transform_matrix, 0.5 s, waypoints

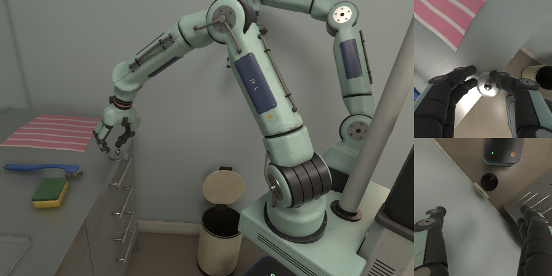R 599 -231 1206, 0 0 -100, 0 100 0, 152, tips 0 -92 177, 15 90 178, -15 90 178. L 673 393 953, 33 9 -94, -6 -99 -12, 25, tips 0 25 177, 15 -23 178, -15 -23 178. Camera -139 784 1442, 60 -66 -46, -71 -70 9
right matrix: -1.000 0.001 0.000 0.599 0.001 1.000 0.001 -0.231 0.000 0.001 -1.000 1.206; gripper: 0.152; thumb: 0.000 -0.092 0.177; index: 0.015 0.090 0.178; middle: -0.015 0.090 0.178
left matrix: 0.941 -0.061 0.333 0.673 -0.097 -0.991 0.094 0.393 0.324 -0.120 -0.938 0.953; gripper: 0.025; thumb: 0.000 0.025 0.177; index: 0.015 -0.023 0.178; middle: -0.015 -0.023 0.178

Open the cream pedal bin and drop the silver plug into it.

left matrix: 0.941 -0.062 0.332 0.659 -0.098 -0.991 0.094 0.386 0.323 -0.121 -0.939 0.968; gripper: 0.042; thumb: 0.000 0.032 0.176; index: 0.015 -0.032 0.178; middle: -0.015 -0.032 0.178
